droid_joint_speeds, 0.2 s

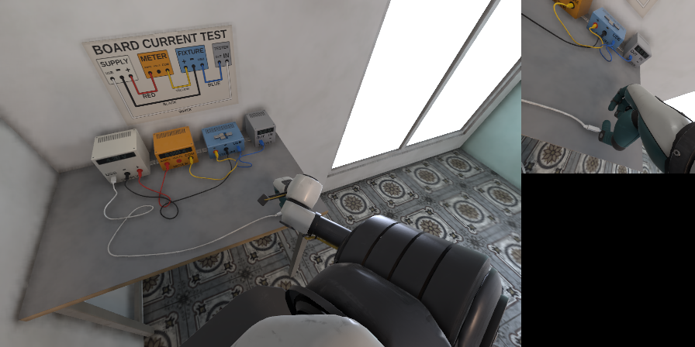R joints -25 37 123 6 -66 49, 334 -384 46, 1 0 -100, 91 -42 0, 11, tips 17 29 106, 17 65 107, 7 43 74, -10 40 66, -21 39 60. Torso joints 435. Base. Head -40 49. Camera 47 -58 685, 51 -42 -75, -64 -77 0

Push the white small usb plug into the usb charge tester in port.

[0.02, -0.02, 0.00, 0.00, -0.02, -0.03, 0.89, 0.000, 0.000, 0.000, 0.000, 0.000, 0.000, 0.000, 0.000, 0.000, 0.000, 0.000, 0.000, 0.000, 0.000, 0.000, 0.000, -0.090, -0.056, -0.23, 0.00, 0.00]
